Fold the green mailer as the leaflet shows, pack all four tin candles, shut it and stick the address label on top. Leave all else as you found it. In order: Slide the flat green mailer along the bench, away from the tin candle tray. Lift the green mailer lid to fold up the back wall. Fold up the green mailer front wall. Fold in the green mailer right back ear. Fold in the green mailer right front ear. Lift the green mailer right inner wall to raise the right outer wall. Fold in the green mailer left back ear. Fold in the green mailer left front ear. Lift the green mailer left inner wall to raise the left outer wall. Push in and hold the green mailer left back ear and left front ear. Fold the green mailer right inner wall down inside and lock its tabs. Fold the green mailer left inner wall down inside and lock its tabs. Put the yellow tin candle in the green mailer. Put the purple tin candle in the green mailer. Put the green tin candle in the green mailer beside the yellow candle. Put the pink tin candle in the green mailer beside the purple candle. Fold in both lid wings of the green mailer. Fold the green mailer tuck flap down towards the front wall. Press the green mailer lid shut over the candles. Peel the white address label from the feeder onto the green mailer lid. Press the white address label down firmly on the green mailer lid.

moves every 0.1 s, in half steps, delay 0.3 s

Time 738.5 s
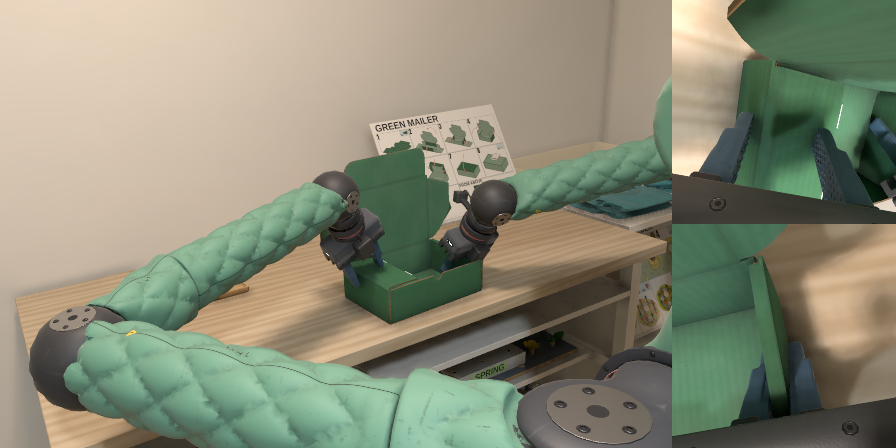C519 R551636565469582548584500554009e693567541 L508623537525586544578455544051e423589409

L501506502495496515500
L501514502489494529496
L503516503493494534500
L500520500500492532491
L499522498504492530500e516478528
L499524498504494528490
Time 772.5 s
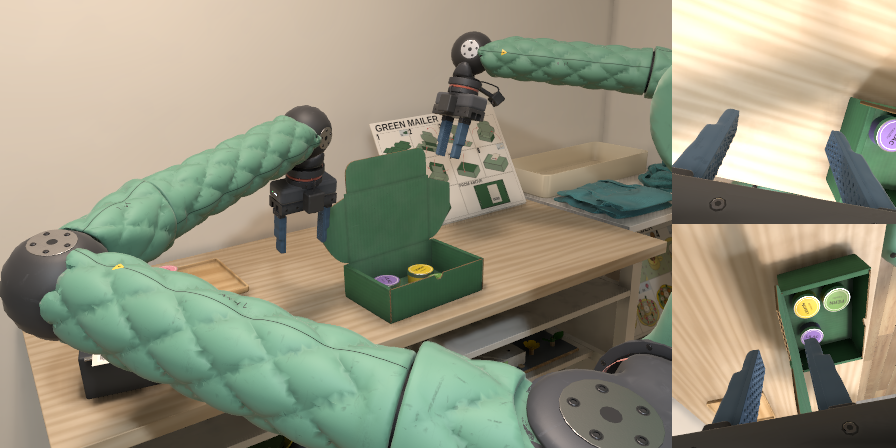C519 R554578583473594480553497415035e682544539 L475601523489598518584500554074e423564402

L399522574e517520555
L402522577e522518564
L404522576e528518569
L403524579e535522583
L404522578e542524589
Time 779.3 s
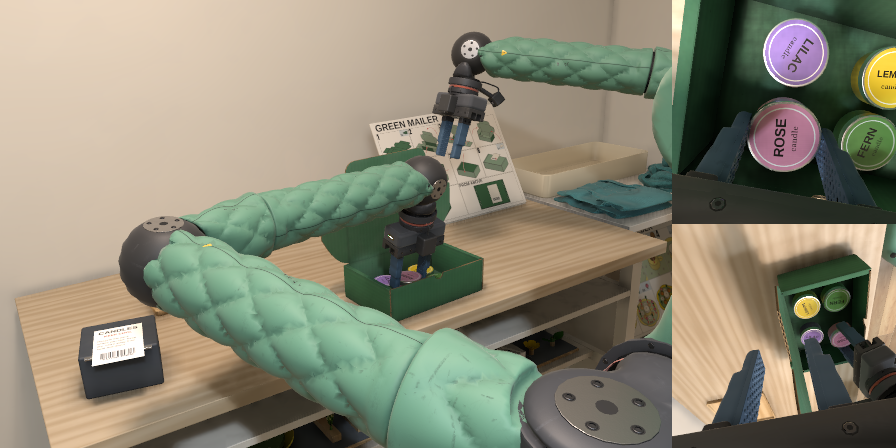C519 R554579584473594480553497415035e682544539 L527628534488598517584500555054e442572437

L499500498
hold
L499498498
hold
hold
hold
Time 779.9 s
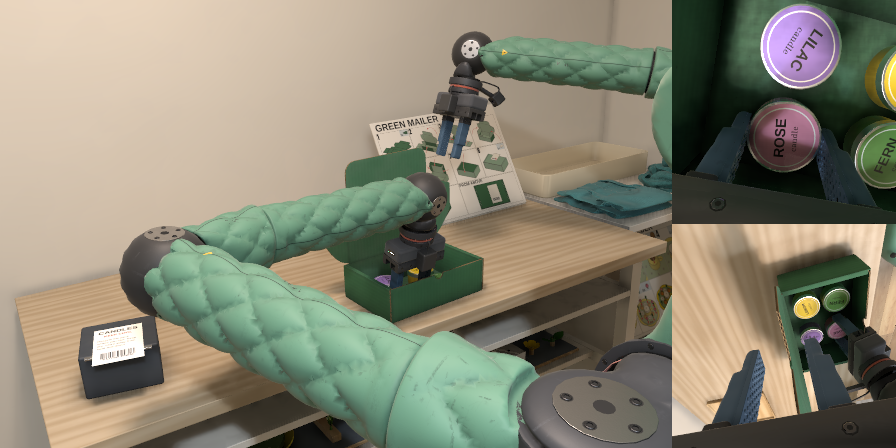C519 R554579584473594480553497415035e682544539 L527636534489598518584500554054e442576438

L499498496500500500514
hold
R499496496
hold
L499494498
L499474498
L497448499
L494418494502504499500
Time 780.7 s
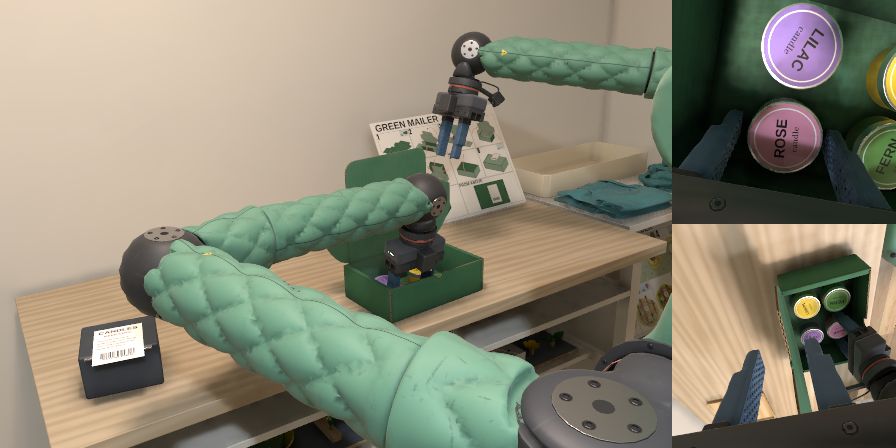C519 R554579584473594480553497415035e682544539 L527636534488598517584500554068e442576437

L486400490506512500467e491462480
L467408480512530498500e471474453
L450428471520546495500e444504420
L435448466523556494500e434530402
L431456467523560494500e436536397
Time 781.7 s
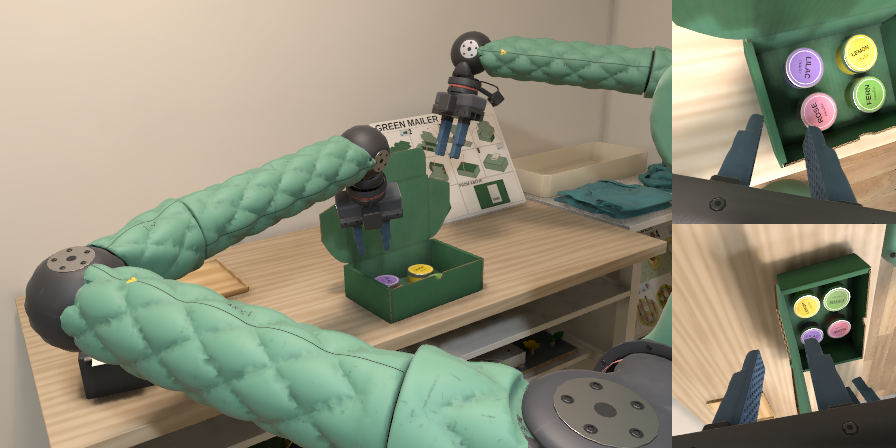C519 R554578583473594480553497415035e682544539 L511607526507592538599489507035e424572408

L434464519525560493500
Re485506505 L439464526526558495500e499544503
L440464529524558496500e505538521
R503496497501500502500 L450468526520550495500e509532533
L460476520518540496500
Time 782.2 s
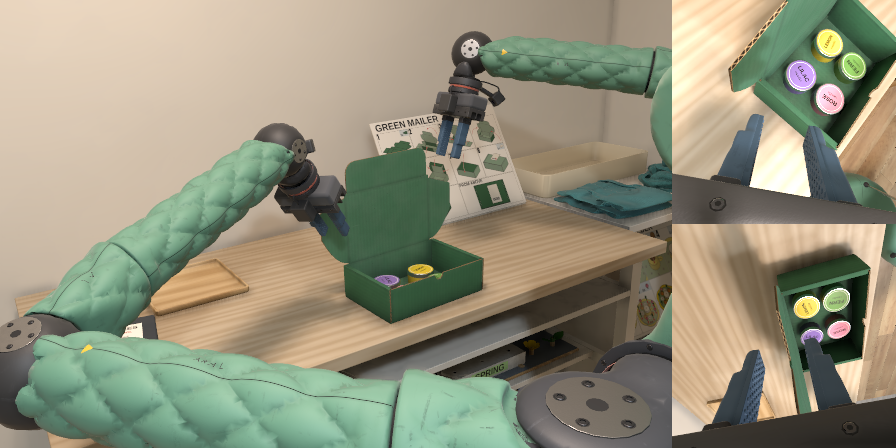C519 R554578583473594480553497415035e682544539 L494597527537581545587488452035e417585393

L477484512512524498500
hold
hold
R501496497
hold
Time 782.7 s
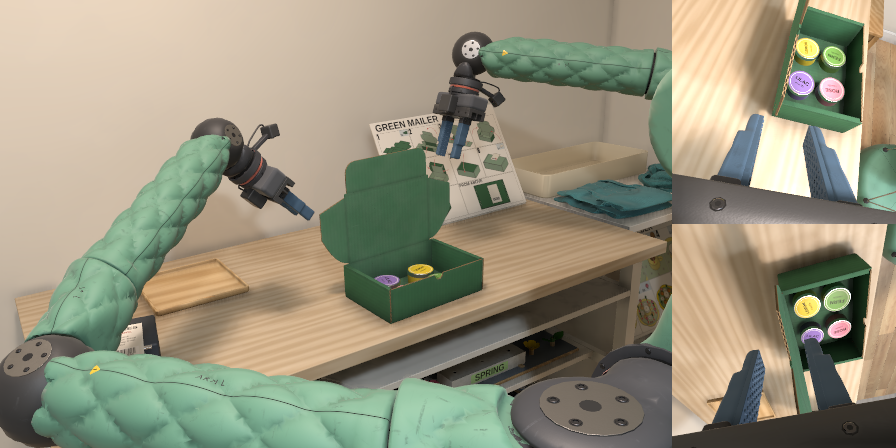C519 R554579583472594480553498415035e683545538 L479590534560571537555497417035e419591397

hold
R504498499 L503496501
R504496499 L503496501
hold
hold
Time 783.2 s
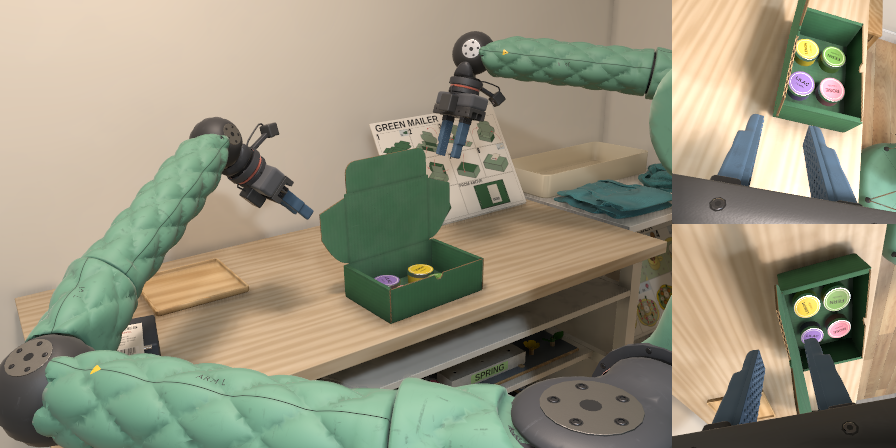C519 R554578583472594480553498415035e683545538 L479590534560571538555498417035e419591397

hold
R495518493 L515512507
R488542489e483516512 L529530517
R483560487e479520514 L540544524
R482566485500502500500 L543546525
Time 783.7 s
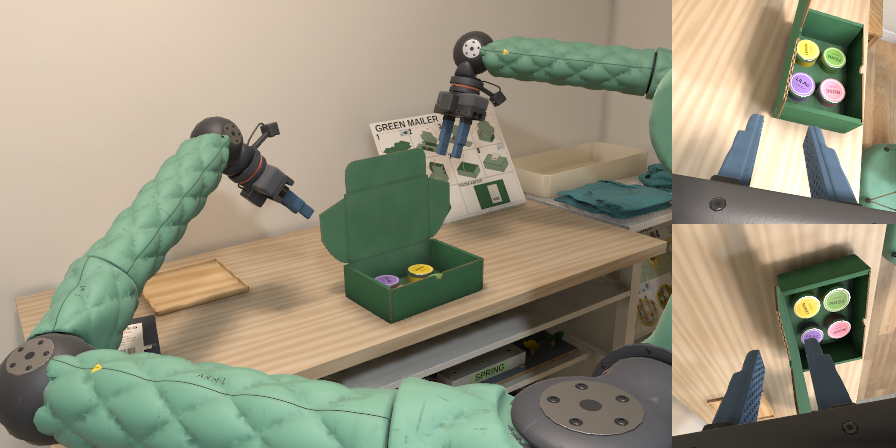C519 R554579583472594480553498415035e683545538 L480590535560571538555498417035e419591398

R486558484 L537540521
R489538487500504500472 L528526513500496500472
R494518489500518500500 L520514502500480500500
R502500489502536499500 L511502490501460502500
R507492483505552502500e522484490 L512496481504446505500e485472463
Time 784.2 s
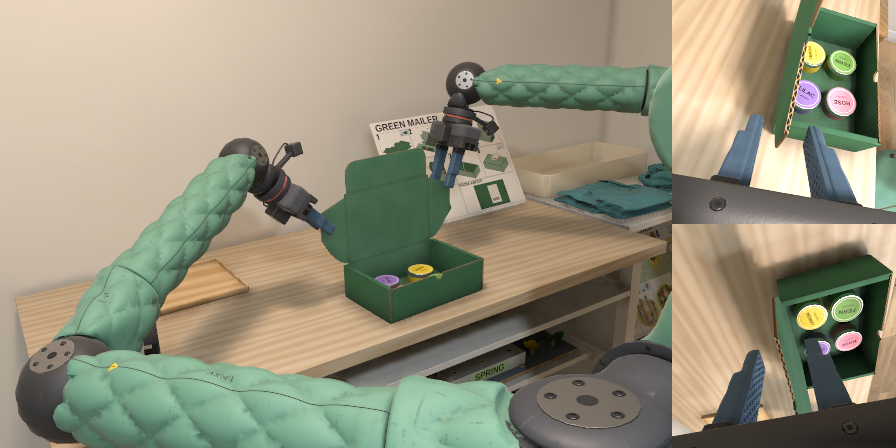C519 R550593581472594480552497415035e682549540 L489600541560571537555498417035e421596404

R508496476508560506500e531478485 L517494477506438506500e487464464
R508496476506564504495e524478485 L522496479508438504495
R503498480503566503500e507476489 L524500485504436501500e503504509
R500500487501566502500e497472491 L520500491502434499500e513542538
R501500485501564504500e494470489 L521502493504436499500e518548551
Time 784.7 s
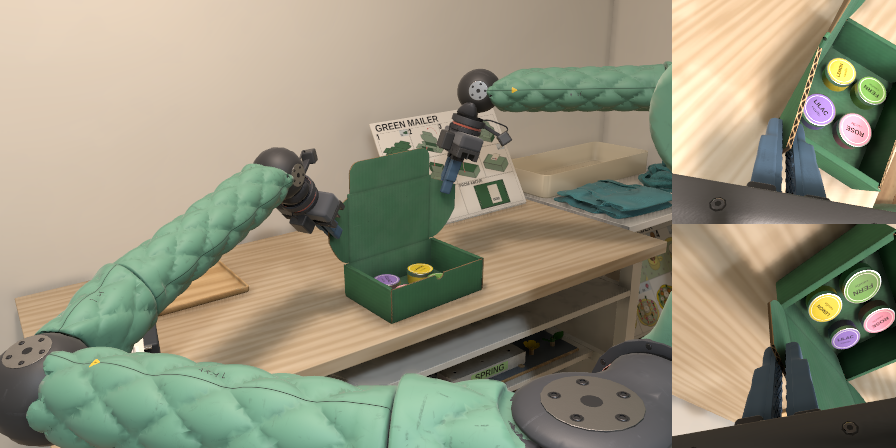C519 R551596576465594497513502401002e690546537 L495602538536571561585502448002e418590396

R503500478505562509500e500472487 L522502490511438500500e521530554
R504498475508560512500e498472488 L526500489514440504500
R506498475508558512500e490472491 L526502489516442503500e528502567
R503502473510562516500e485472493 L527506493518438502500e536494579
R499506473509568520500e481498507 L528510495522434501500e548504594
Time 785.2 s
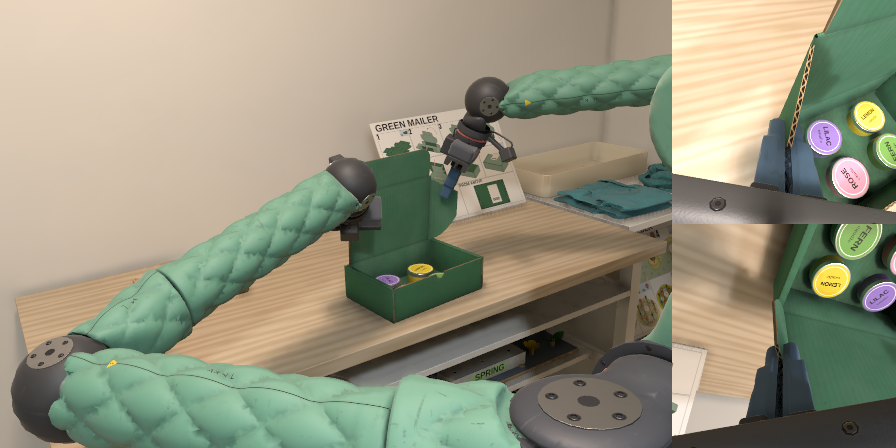C519 R551597571465591521455504411002e694538532 L501603536494566575600504504002e421595403

R499506473510568522500e480540526 L528512496525432500500e559518602
R504512475515552524500e490552527 L523516494529450503500e548524576
R511514477523528524500 L517518488531474510500e525528536
R514514474529510522500 L510520480531490517500e507524508
R516516473530502519500 L505522477530498519500
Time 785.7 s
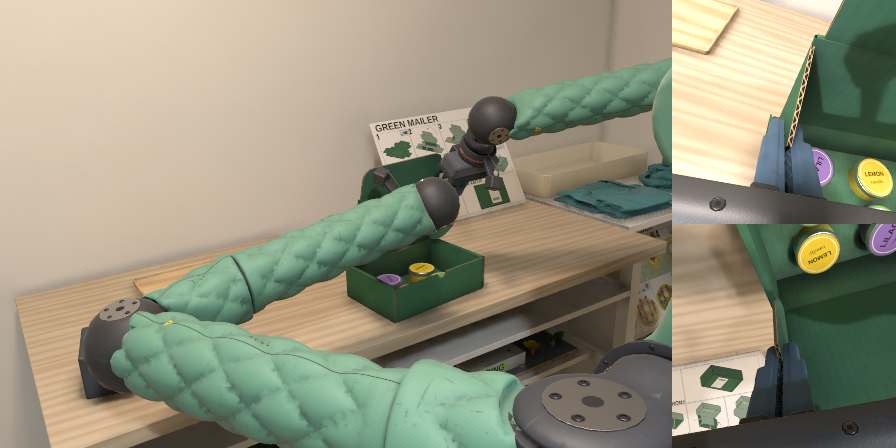C519 R551598565470583546416500446002e693536532 L508605535453552571583500555002e432594425

R515522478531498517500 L502524482529502522500e497538491
R516522484529498515500 L502524487528502520500e499544492
R511516490519500510500 L501518491519500512500e498532494
L498508494508500506500
R502498499500502500500
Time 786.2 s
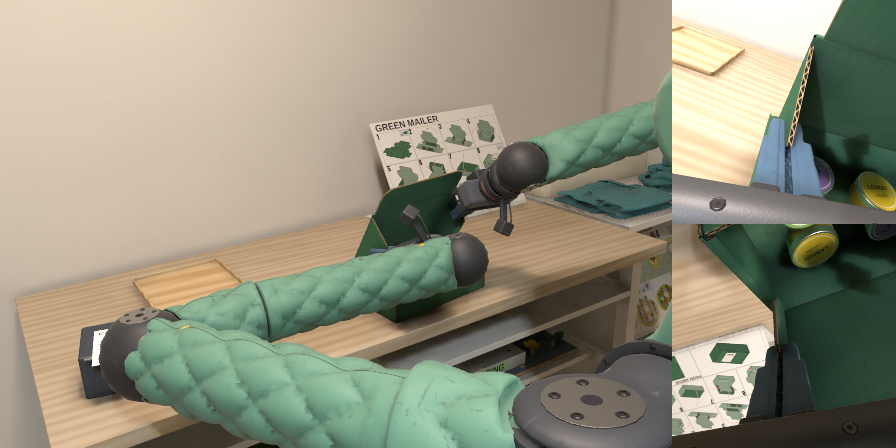C519 R554603559460561568411494454002e699545533 L512610531441522578579494562002e434600428

hold
hold
R499496498500500500500
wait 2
R501498497
hold
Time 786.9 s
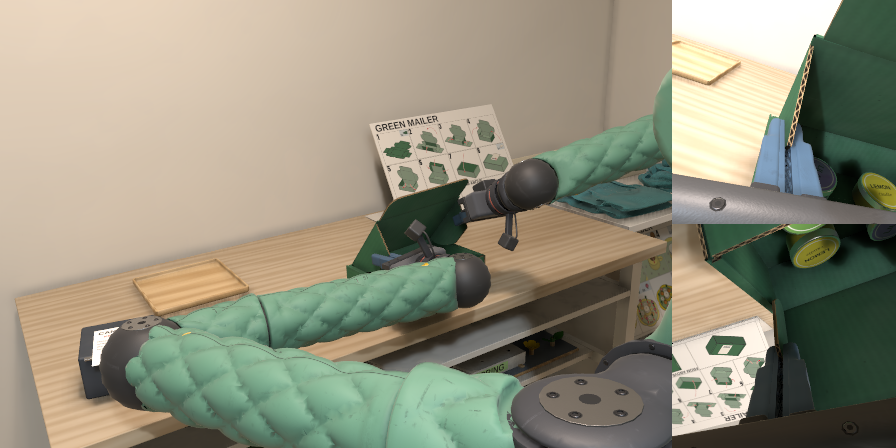C519 R555606557456553573412493452002e701548534 L512613530441511580580494560002e434602428

R499496498500500500500
hold
hold
hold
R499498498500500500528
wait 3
R501496496
R514482480499500496500
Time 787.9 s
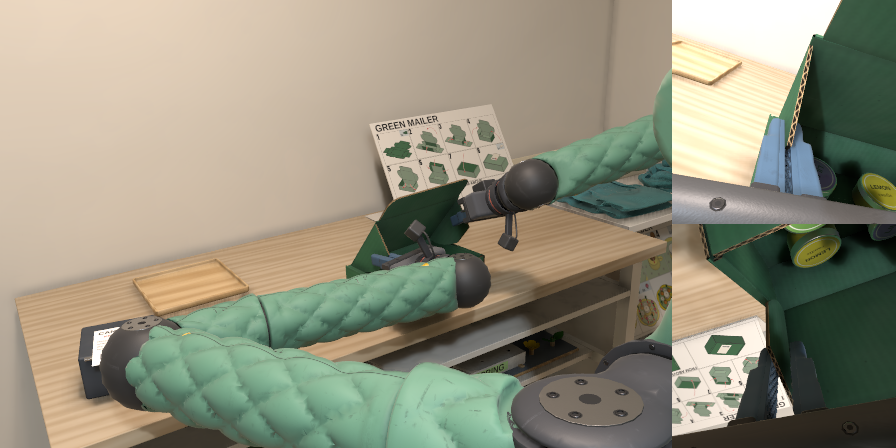C519 R555606557456553573413493452023e701549534 L512613530440511579579494561002e434603428

R534464458500496494540e532486482
R546454463498480484500e560484466
R551456482496460470500e582490454
R551462499493450462500e582496454
R542464506493446462500e561496462
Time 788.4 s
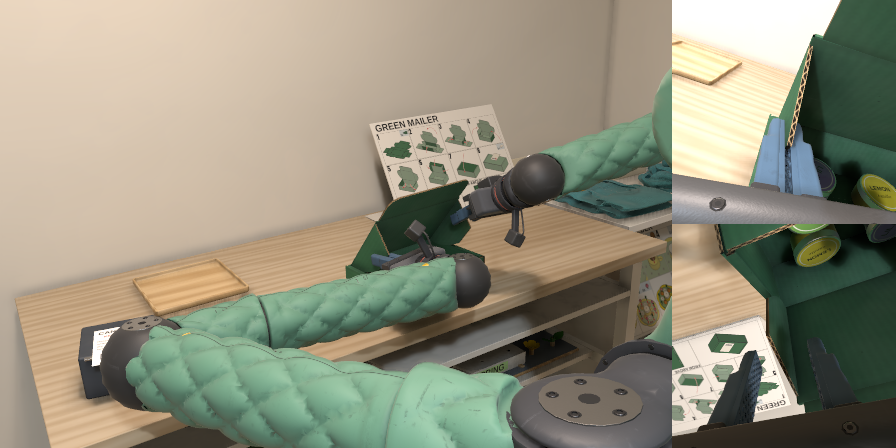C519 R557604555456554572413494452040e705547532 L512613530440511579579494561002e434603428

R533466510493446462500
R520466510493446462500
R504464511492444458500
R488460513493440456500e447480525
R469456515492434452500e415474541
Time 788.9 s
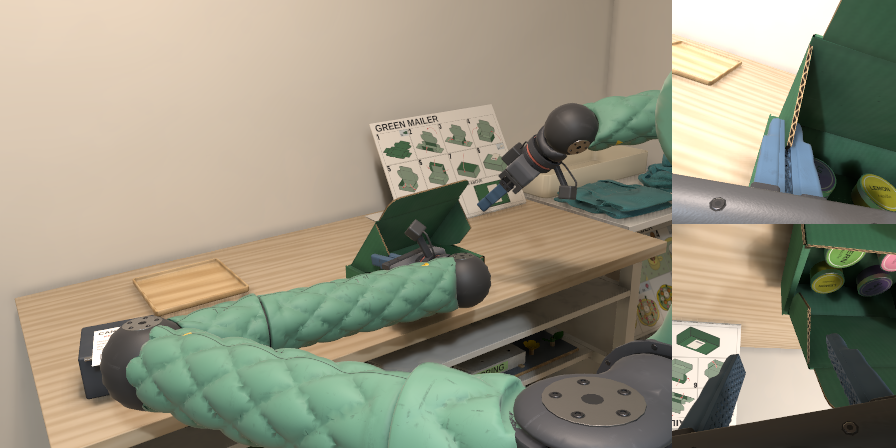C519 R571593553450572547444514418070e724545520 L512613530440511579579495561002e434603427

R455452516491430450500
R438454511492428448500
R424460506492426448500
R408484490494442460500e332458534
R396512475496460472500e344472525
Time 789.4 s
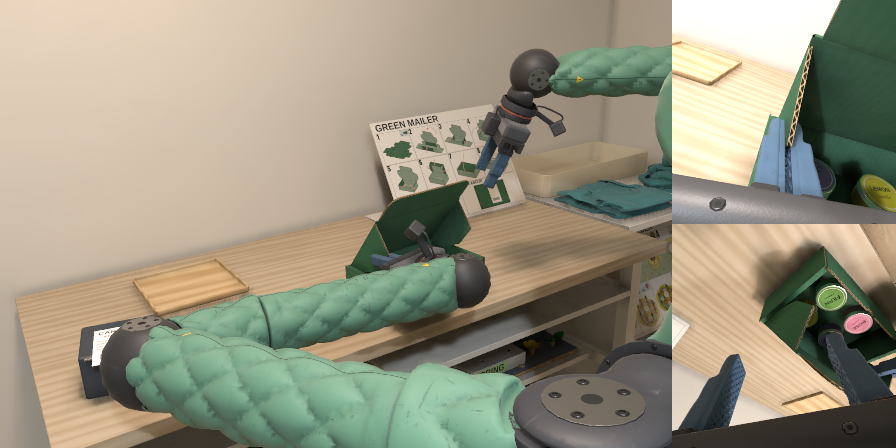C519 R567582558467593515505518402070e708537526 L512613530440511579579494561002e434603427

R404526468498474482500e365488520
R424524470500482487500
R463520473500490494500
R499518473
R517522475
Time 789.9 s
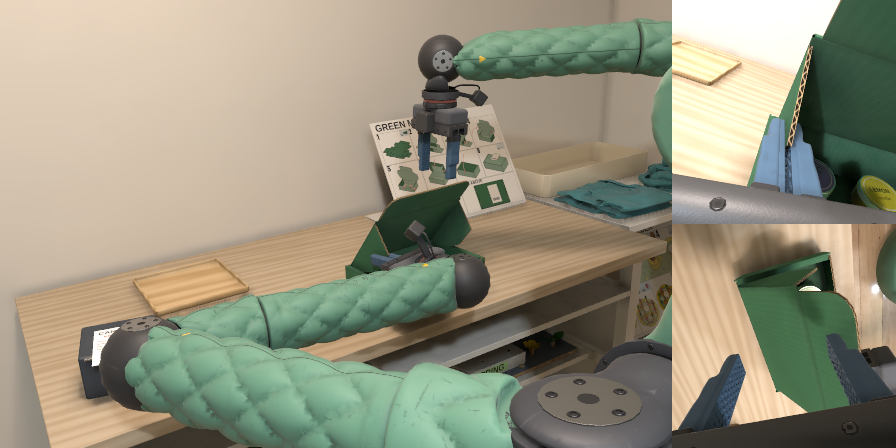C519 R542581555497600500554501416070e669526533 L512613530440511579579494560002e434602428

R517526477
R512532479
R510538481
R510542486e496516508
R506542492
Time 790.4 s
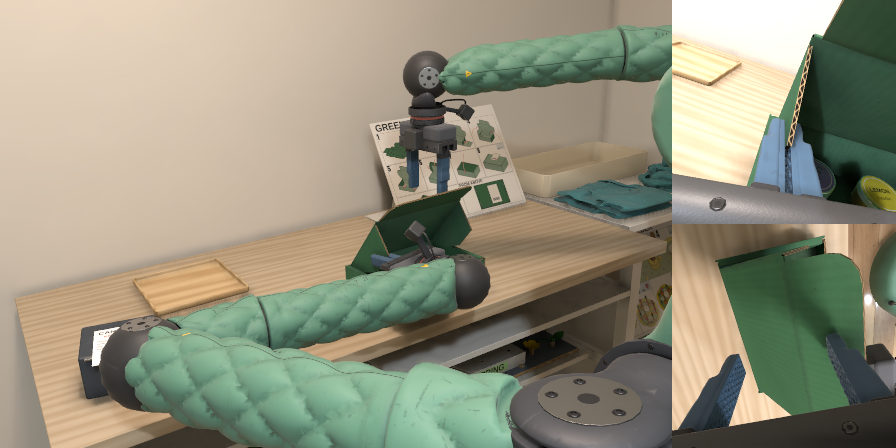C519 R539587549500600500557500418069e665527534 L512613530440511580579494560002e434603427

R501536497
R497534503
R493530509
R491526512 L499498498497500497522
R498514505
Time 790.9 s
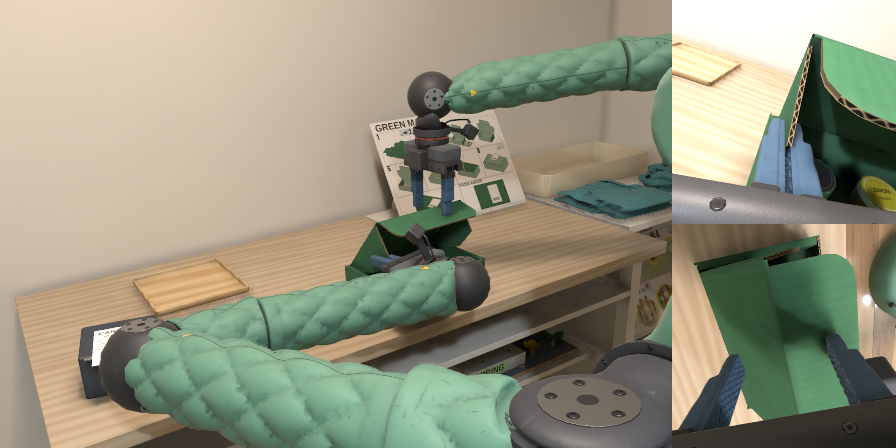C519 R541597546500600499557499418069e667530535 L512613530440510580579494560002e434603427

R504496494 L501498496
R509482488 L514496480
R508476487 L528492458499500496500e506508506
R505482490 L515498446487504481500e485514476
L490506442472510461500e462524435
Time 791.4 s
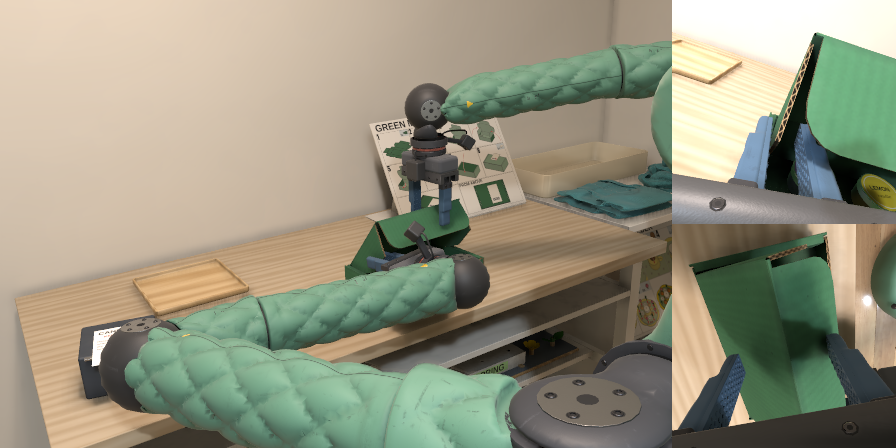C519 R540601548500600499557499418070e666532536 L512613530440512579579494561024e434603427

R499498496 L469514466463514449500e457526420
L464520500462514446500e465522430
L470518523466512452500e480518454
L481512530477510466500e488516472
L492516520487506481500e495518487
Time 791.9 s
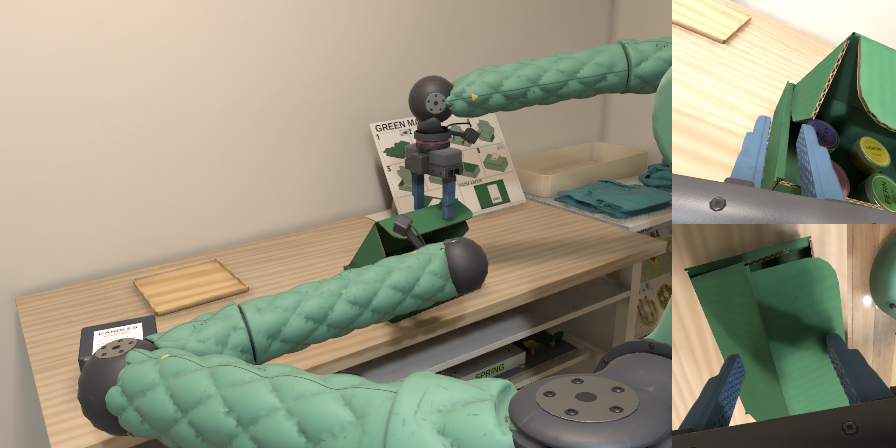C519 R541598546500600500558500418070e667530536 L512614519452539578581485557024e429606418

L496518508495502493500e500518494
L500516500e501514497
L501514497500500500500
L501514497
L502516499
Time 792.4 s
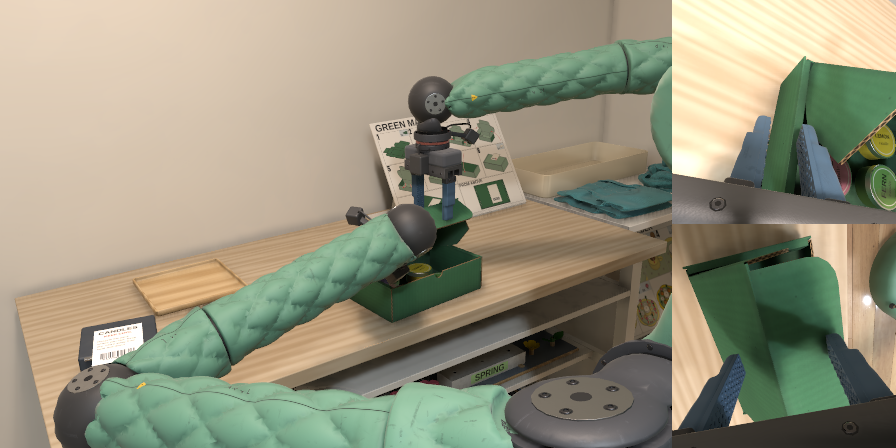C519 R541598546500600499557499418070e667531536 L507620525471564571579474555024e426610411

L503516501
hold
hold
R496504501492502494503
R491510505486502490500
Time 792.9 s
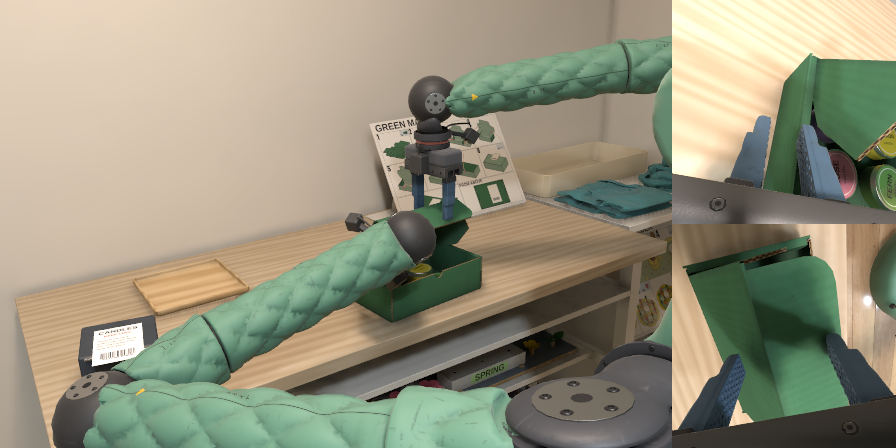C519 R541598546500600500558500418070e667531536 L507621524471564572579473555024e426611410

R488516508483502487500
R490516508483502489494
R493514505500500500500e482506504
R497512503519500512485 L503514503
R500510500526500519500 L503514503
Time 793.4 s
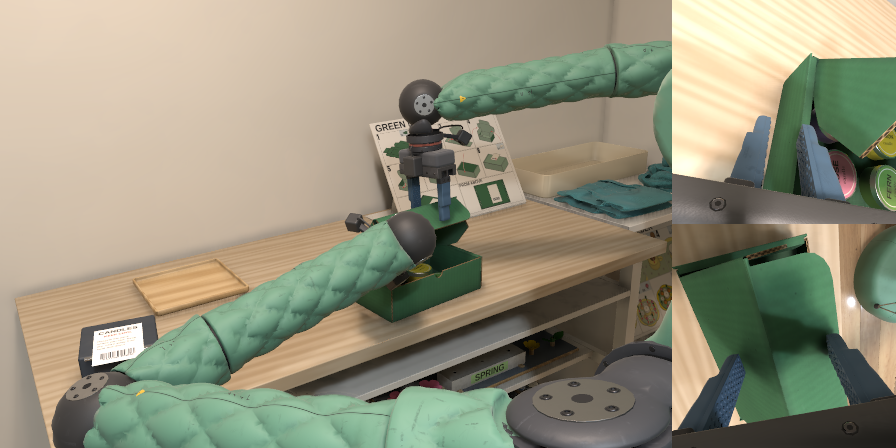C519 R540599547505600492557491418070e661533537 L507621524471563572579473555024e426611410

R502512499526500520497
R505520496531500521500
R509526490531500521500
R511528488528500520500e530500496
R511528488526500519497
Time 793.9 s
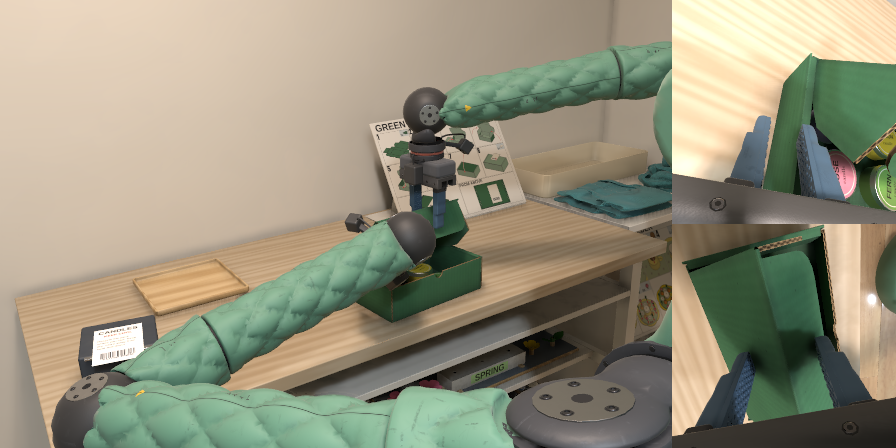C519 R539603548500600500556501417052e665532537 L507621524471563572579473555024e425611410

R509526488520500514500
R509524488513500508500
R509522488508500506500
R509522488506500504500
R507522491
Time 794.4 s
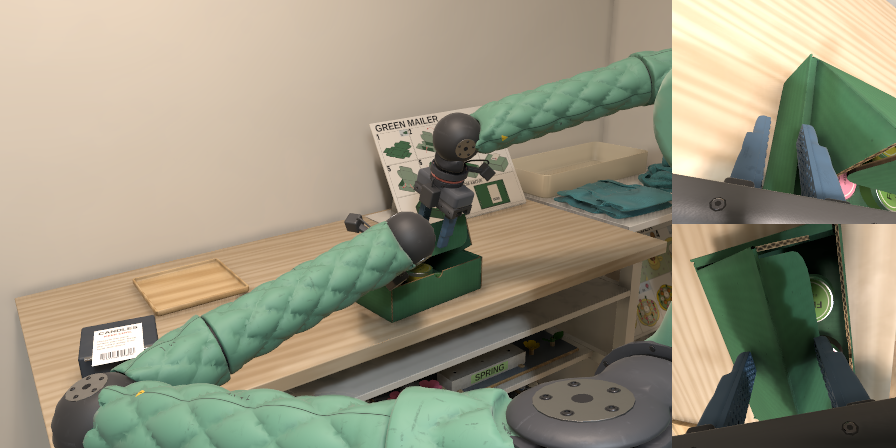C519 R540610545481594527553533422050e674532535 L507622524471563572579473555024e425611410

R507522491501500502500
R504516494
hold
R502500499499500498500
hold
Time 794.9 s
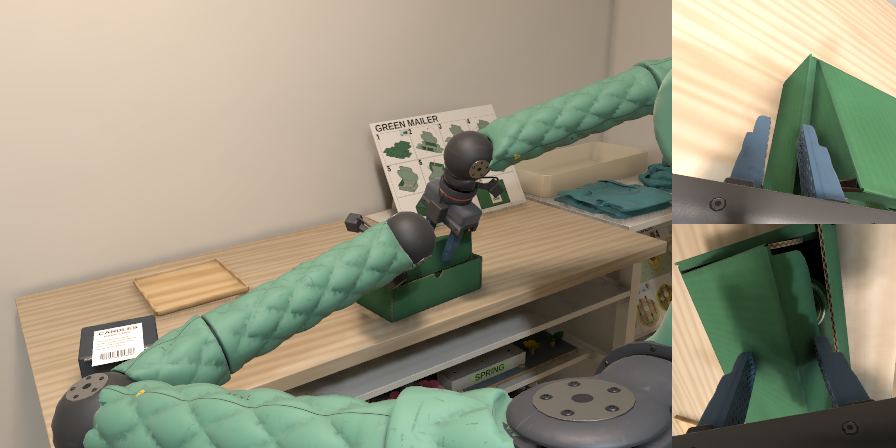C519 R542616543477592533552540424051e676534536 L507621524471563572579473555024e425611410

R502500499497500497507
R503500497488500491500e480500503
R505500496480500484500
R506500494474500480500
R506500492472500480514
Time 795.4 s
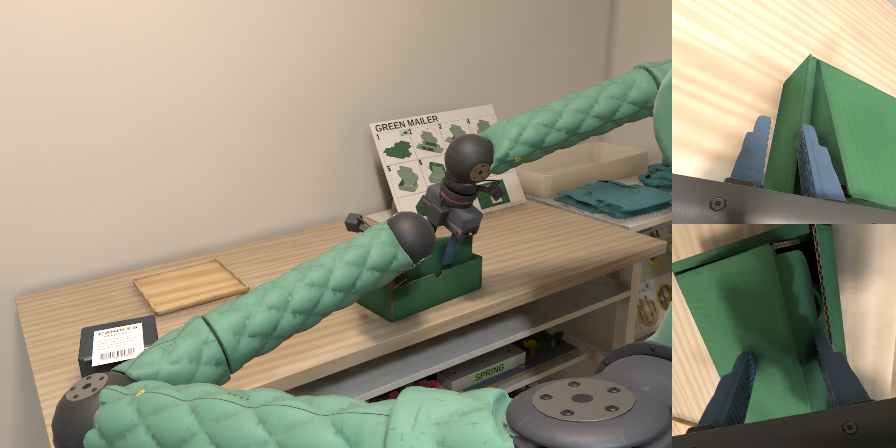C519 R542617542478593531552538424051e676534536 L507621524471563572579473555024e425611410

R507502491475500483500
R507500491480500486500
R509502488483500487500
R509502488483500489500e477508506
R507508491489500493500
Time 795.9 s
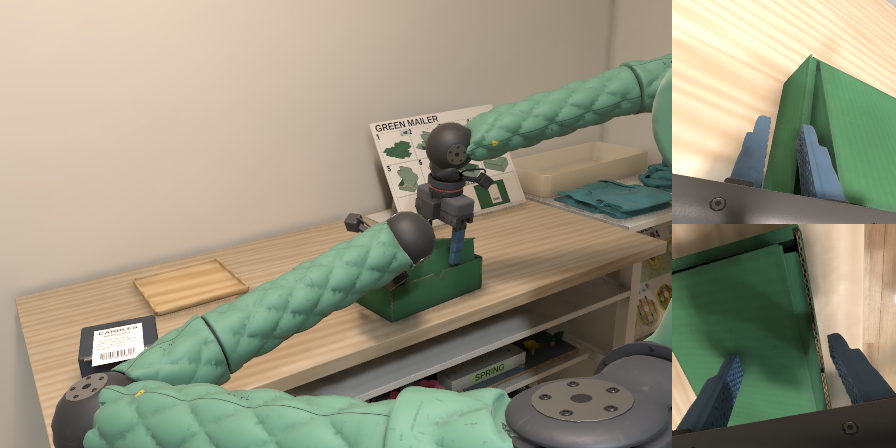C519 R544617541494599510556512418072e671535537 L507621524471563572579473555024e425611410

R504514494
R503516497
R503516497
R503516497
R501516497
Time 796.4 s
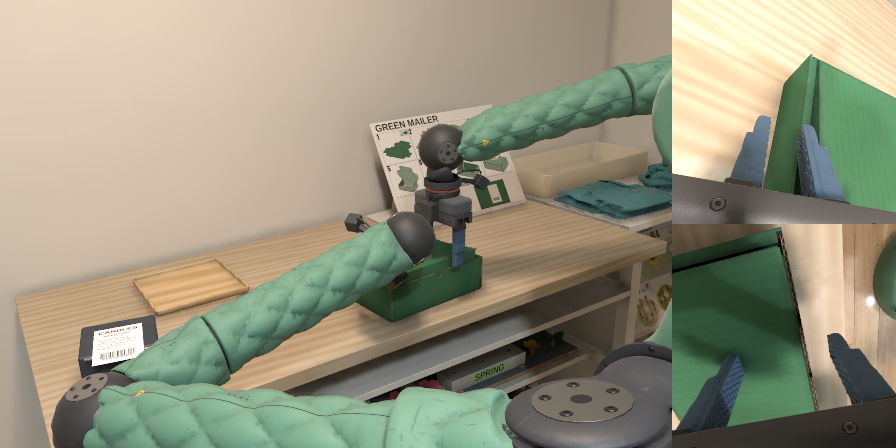C519 R545619539500600501556501417072e668536538 L507622524471563572579473555024e425611410

R502512499
R502510499
R502506499
hold
hold
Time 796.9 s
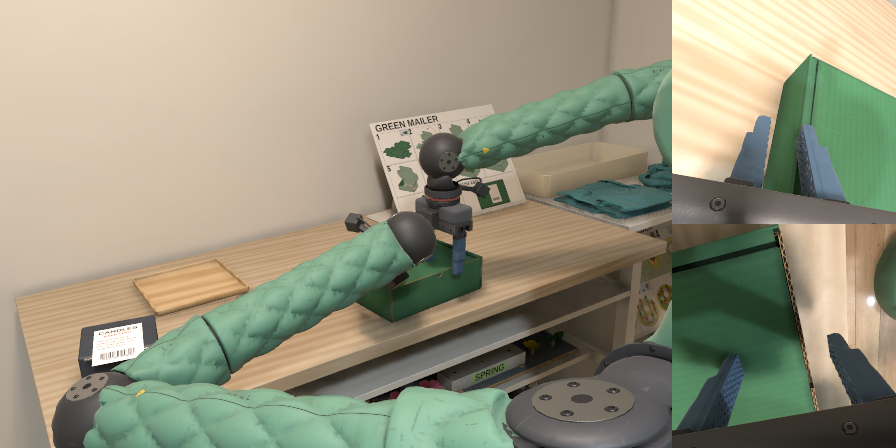C519 R545623539500600501556501417072e668538539 L507621524471563572579473555024e425611410

R502494499 L497486503496502501500
R502480499 L485460501495506504497
R502470499 L453446476492516520500e473454454
R499464498500500500460 L426454445489526536500e455442408
R489464506500500500460 L407472427487532543500e453450377
R480470522500500500460 L398490421487536547500e456464356
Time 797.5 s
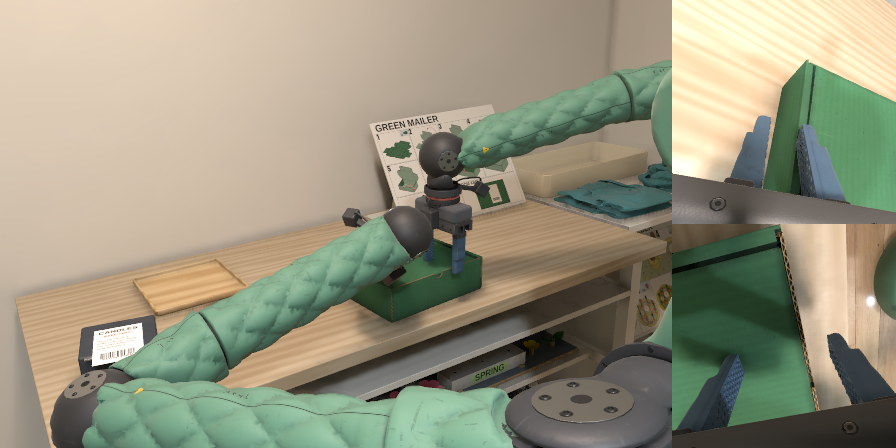C519 R545622539500600500556500417072e668538538 L505618525472564571580475554024e425609409

R475476532500500500460 L396498422485536548500e466472353
R473480537500500500475 L399502423485536548500e474474348
R471484540 L401498422486536550500
R472490542503500501500 L403498424487536547500
R471494544e453508506 L404498426487536547500
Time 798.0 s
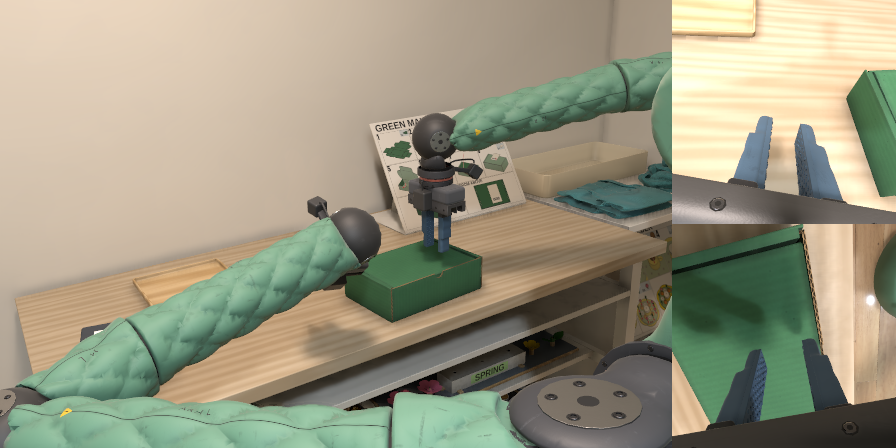C519 R541614543500600500556500417032e666535538 L481613508469560573595514529021e413596376

R469494545e451506505 L401498424486536550500
R470494542 L401498424486536550500
R472496542 L401498424487536547500
R472498542503500501500 L401500424487536547500
R472498542 L401500424486536550500
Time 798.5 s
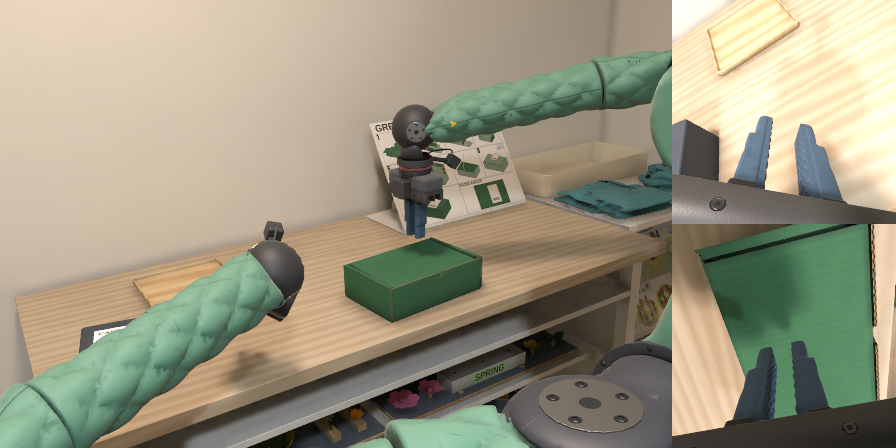C519 R533611555500600501556501417015e658535539 L453613487468555577582557493021e413591334

R478496533 L406498425486536550500
R483496525 L409498428487534547500
R486498522 L424496440490528539500
R488498521 L439496453492522530500
R494498513 L465498474496512518500
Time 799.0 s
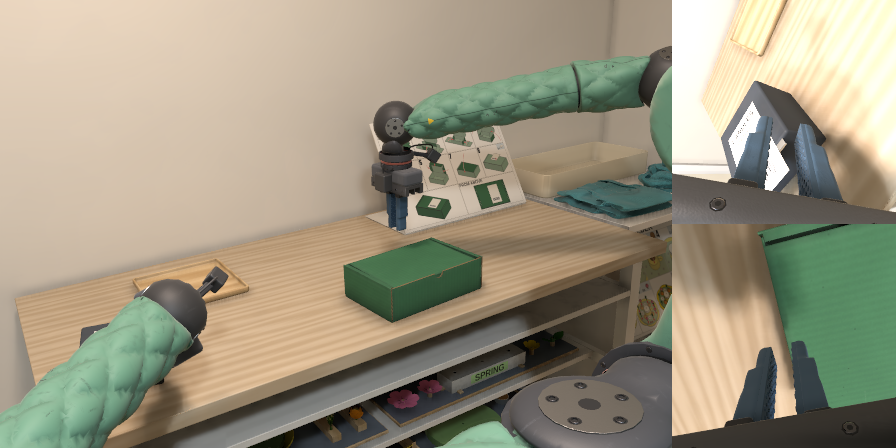C519 R525611566499600501556502417015e649538540 L426613467471551581542583462021e423589298

L491498493498504507500
hold
hold
hold
hold
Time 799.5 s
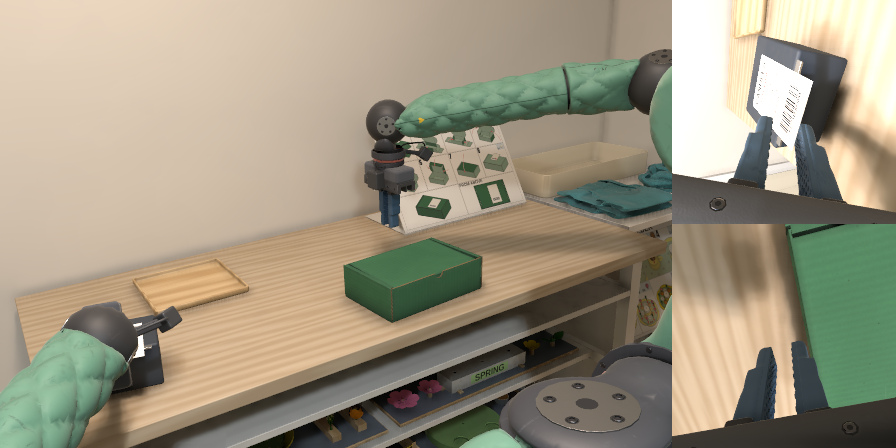C519 R522611570499600502556502417015e646539540 L412613457473550583515587453021e429588285

hold
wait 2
R504496499 L502512506
L500528513
R504498501 L497534522
L495528527
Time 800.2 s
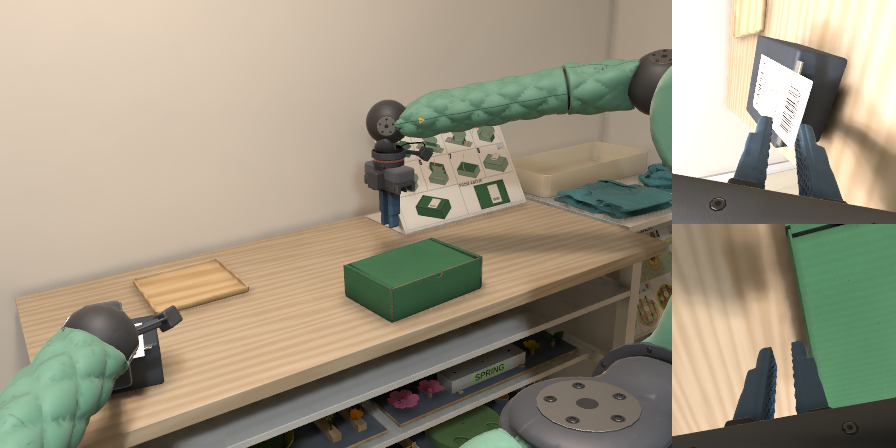C519 R522611570499600502556502418015e645539540 L412614457473550582515587453021e429588285

L495516529
L495500527500500500491
L498482518
L500472506
L502480499
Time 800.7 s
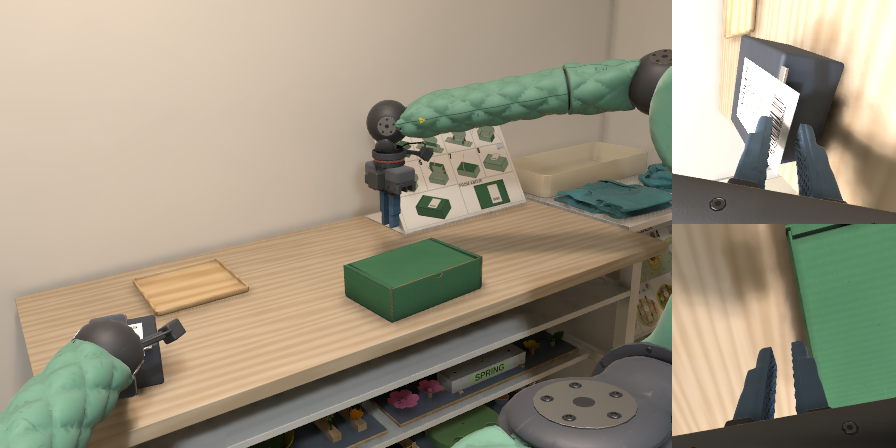C519 R522611570499600502556502417015e646539540 L410621464473550582515587453021e426589291

L502490499
hold
R502498499 L502496499500500500488
hold
hold
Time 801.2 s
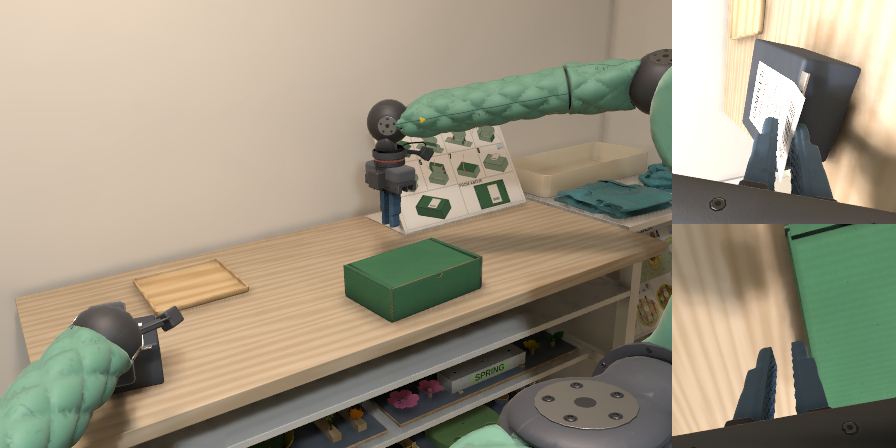C519 R522611570499600502556502417015e646539540 L410618466473550582515587453012e425590294

hold
hold
hold
L503488501
L503478503
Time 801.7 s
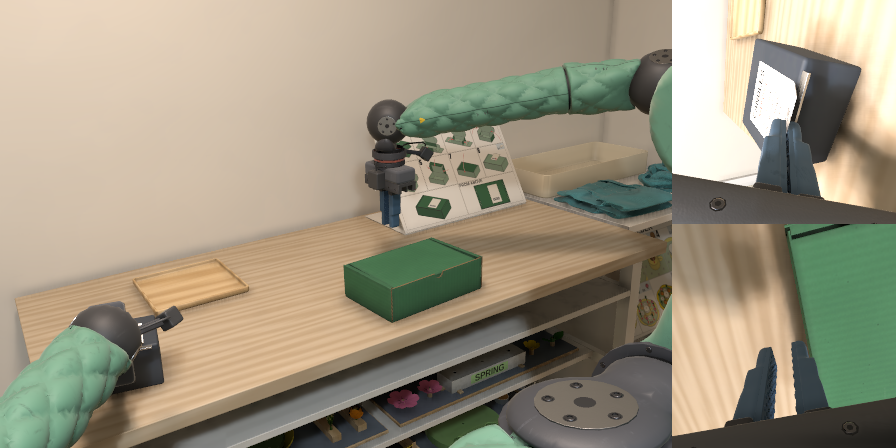C519 R522611570499600502556502417015e646539540 L410618466473550582515587453000e425590294

L500468506
L500460511
L498452513
L498450513
L498448513
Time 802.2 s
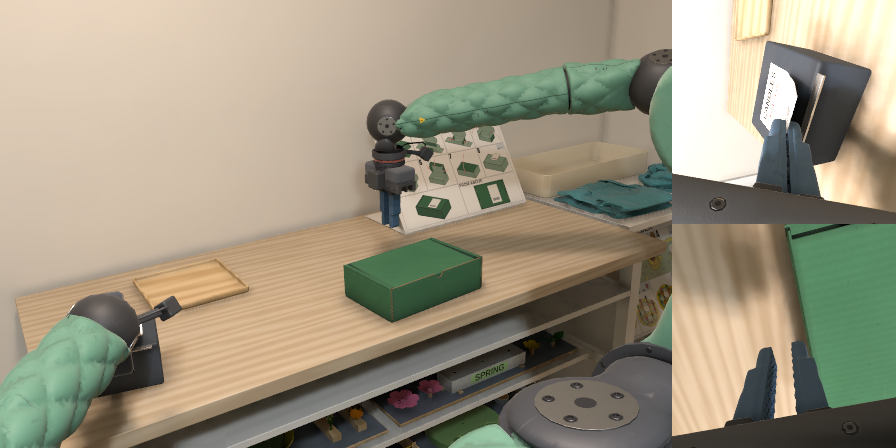C519 R522611570499600502556502417015e646539540 L409614466473550582515587452000e424589295

L498452513
L500456511e490492525
L501464504
L503478501
L502492499
